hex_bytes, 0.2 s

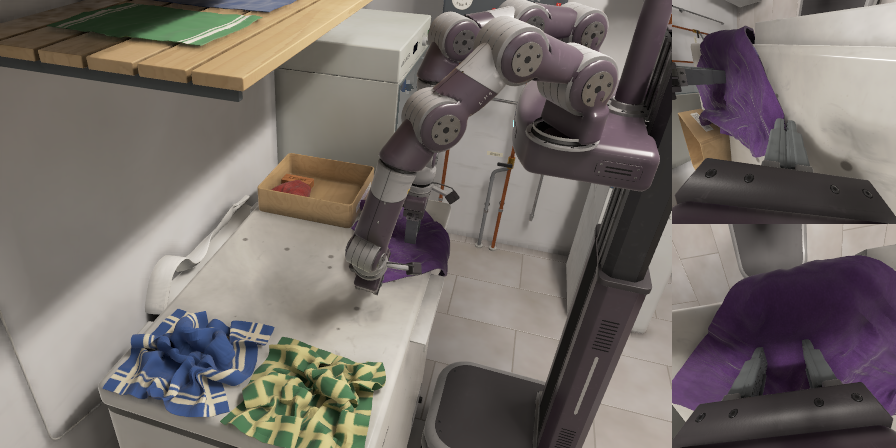R 216 796 1196, -2 100 1, -28 0 -96, 50. L 109 779 978, 17 77 61, -31 63 -71, 4. Base. Camera 812, 1 54 84, 100 -2 0

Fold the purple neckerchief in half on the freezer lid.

7BE89C7AD83E7FA7D476D7DD88079D7CE7D3829EFE800800800
